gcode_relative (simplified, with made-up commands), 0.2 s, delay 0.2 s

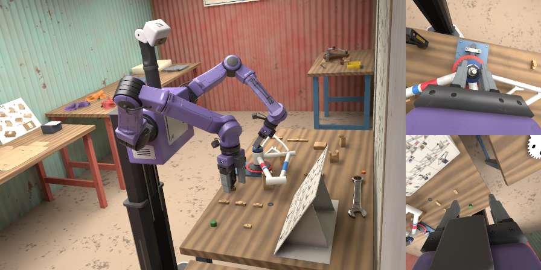R 470 -280 282, 0 0 -100, -39 -92 0, 69. L 375 362 157, -58 1 -82, 1 100 0, 29. Base. Camera 889 -1399 933, -39 85 -35, 92 37 -13

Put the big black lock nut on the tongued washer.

T2 G91 G1 X0.0 Y0.0 Z0.0 A0.0 B0.0 C0.3 S43.9
